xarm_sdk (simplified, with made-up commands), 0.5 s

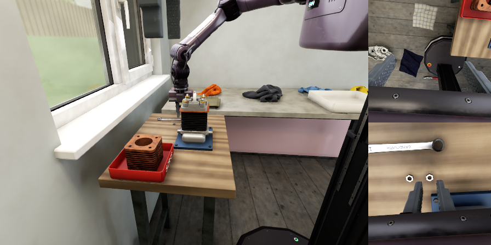R 507 -334 54, 0 0 -100, -100 -3 0, 22. L 435 226 399, 0 0 -100, 0 -100 0, 110. Base. Camera 369 512 383, 14 -91 -40, -99 -14 -2
right.set_servo_cartesian([506.5, -333.6, 53.6, 179.8, 0.1, -88.3])
right.set_gripper_position(171)
left.set_servo_cartesian([434.5, 226.2, 399.0, -179.9, 0.0, -0.1])
left.set_gripper_position(850)
base.move(0.0, 0.0, 0.0)

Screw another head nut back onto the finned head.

right.set_servo_cartesian([506.6, -332.8, 46.7, 180.1, -0.3, -87.9])
left.set_servo_cartesian([433.8, 226.6, 399.3, -180.0, 0.0, -0.1])
